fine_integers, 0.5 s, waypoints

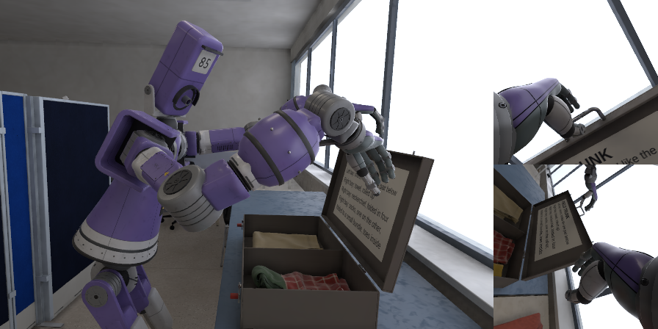R 580 -354 423, 51 1 -86, 49 82 29, 40, tips 15 20 124, 21 75 125, 4 74 125, -13 75 122. L 751 92 521, 47 -1 -88, -88 1 -47, 33, tips 15 -23 125, 21 -71 126, 4 -71 126, -12 -71 122. Base. Camera 283 -1035 543, 3 99 -12, 100 -2 3
57995,-35392,42331,7773,25089,2196,3975,1501,1969,12432,2105,7468,12545,376,7420,12515,-1258,7488,12168,75054,9200,52061,-19351,19638,-4971,3332,1452,-2283,12450,2107,-7124,12607,380,-7106,12566,-1245,-7146,12188,0,0,0

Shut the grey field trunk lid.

57981,-35387,42380,7769,25085,2197,4001,1496,1948,12432,2100,7397,12560,379,7425,12511,-1255,7493,12164,75825,9156,50592,-19345,19636,-4981,3350,1463,-2264,12452,2104,-7128,12605,382,-7109,12562,-1243,-7149,12185,2,0,0
